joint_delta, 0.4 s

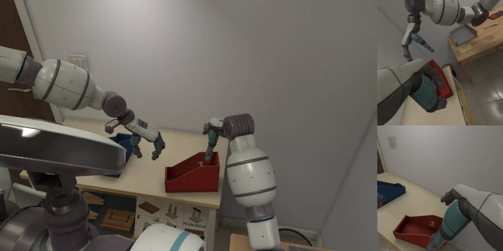R joints 51 23 -22 107 45 -86 24, 722 -67 1086, -4 32 -95, 95 32 7, 119, tips 21 -14 152, 30 130 153, 6 130 154. L joints 141 42 -147 115 -54 23 149, 596 143 1075, -2 6 -100, -37 93 6, 36, tips 21 -30 153, 30 -86 155, 5 -86 155. Torso joints 540. Base. Camera -170 -314 1913, 74 27 -62, 34 -94 0

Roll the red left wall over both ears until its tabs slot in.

done
